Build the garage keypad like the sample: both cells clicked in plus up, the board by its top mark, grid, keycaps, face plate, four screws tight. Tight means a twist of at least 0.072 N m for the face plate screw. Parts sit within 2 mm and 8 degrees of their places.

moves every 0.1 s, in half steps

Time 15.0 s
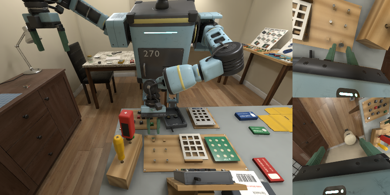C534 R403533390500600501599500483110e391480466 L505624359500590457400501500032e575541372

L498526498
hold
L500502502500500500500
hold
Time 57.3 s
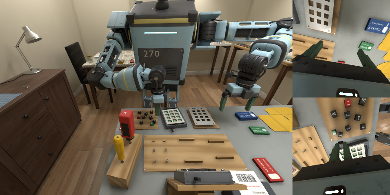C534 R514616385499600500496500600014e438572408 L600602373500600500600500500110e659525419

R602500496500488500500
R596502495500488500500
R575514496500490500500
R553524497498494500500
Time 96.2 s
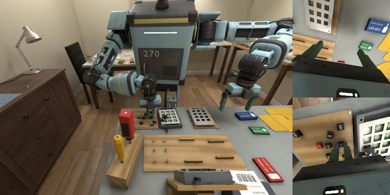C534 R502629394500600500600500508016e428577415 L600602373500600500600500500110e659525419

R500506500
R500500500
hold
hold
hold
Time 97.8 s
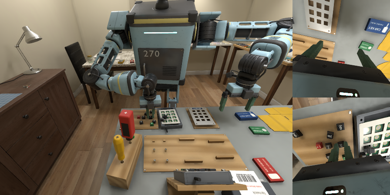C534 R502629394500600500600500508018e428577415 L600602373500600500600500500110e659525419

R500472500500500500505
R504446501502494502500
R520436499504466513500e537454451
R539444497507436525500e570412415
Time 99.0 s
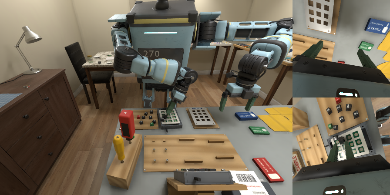C534 R526618389456588481506524597023e476546395 L600602374500600500600500500110e659525419

R506526499
hold
R500502500500500500500
hold
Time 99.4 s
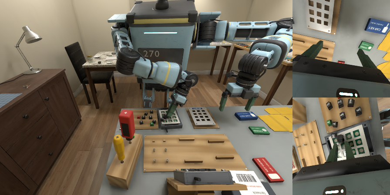C534 R527621389456587479501523597023e478547396 L600602373500600500600500500110e659525419

hold
hold
R496506497496500497500
R495510493495500493500
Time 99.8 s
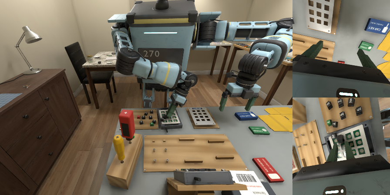C534 R526622389457588478501525597023e478547396 L600602373500600500600500500110e659525419

R495512495
R495512495498500498500
hold
hold
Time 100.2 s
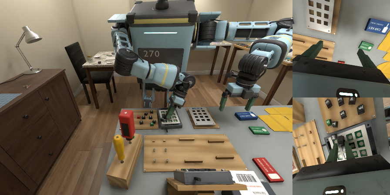C534 R525624388459588477501526597023e476548395 L600602373500600500600500500110e659525419

R500500500498500500488
hold
hold
hold
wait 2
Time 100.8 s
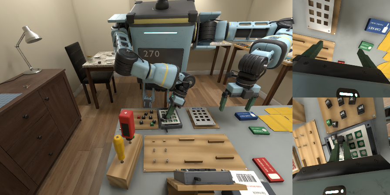C534 R525624388459588476501527596014e476548395 L600602373500600500600500500110e659525419

R500474500
R502450500503498494500
R512460502509492461500
R524480503516486426500
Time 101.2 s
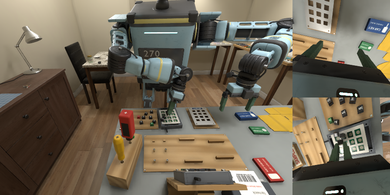C534 R527617388478595479502522598014e469545393 L600602373500600500600500500110e659525419

R530490504521482404500e329530509
R531492506522480396500e325554536
R533490509522480396500
R529488508522482402500
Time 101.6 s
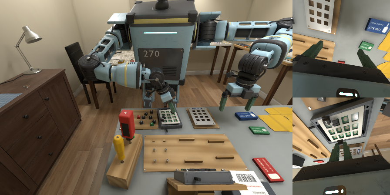C534 R534615390550587497498504600014e434555400 L600602373500600500600500500110e659525419

R520500503515486421500
R510516499509492447500
R504534499504498474500
R502540498501500492500
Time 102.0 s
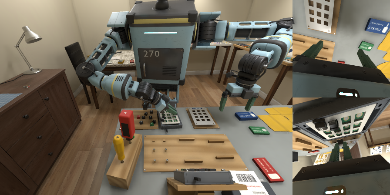C534 R536620390575566505493500600014e423567411 L600602373500600500600500500110e659525419

R502528500500500498500
R500512500
hold
hold
hold
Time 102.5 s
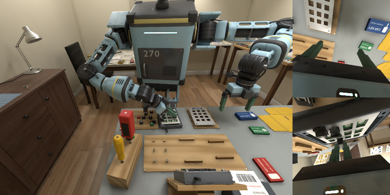C534 R536622390576565505493500600014e423570412 L600602373500600500600500500110e659525419

R500504500
R498506500500498500500
R500506500
R500504500
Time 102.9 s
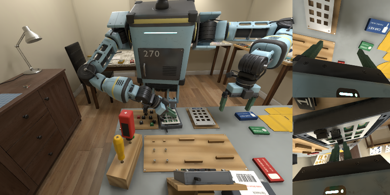C534 R536623390575565506492500600014e423570412 L600602373500600500600500500110e659525419

R500504500
R500504500
R500506500
R500506500
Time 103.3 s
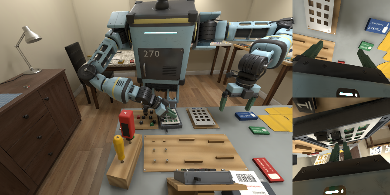C534 R536624390575565506492500600014e424571413 L600602373500600500600500500110e659525419

R500504500
hold
hold
R500500500500500500510
R500500500500500500508
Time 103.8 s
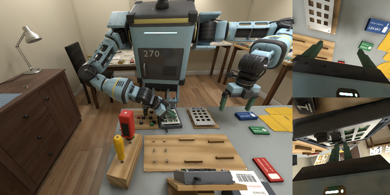C534 R536625390575565506492500600022e424571413 L600602373500600500600500500110e659525419

hold
hold
R500498500
R500494500
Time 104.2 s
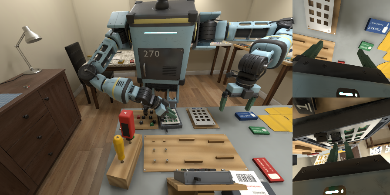C534 R536624390575565506492500600022e424571413 L600602373500600500600500500110e659525419

R500482500
R500466500e493478489
R494464499495488507500
R486480500487468518500
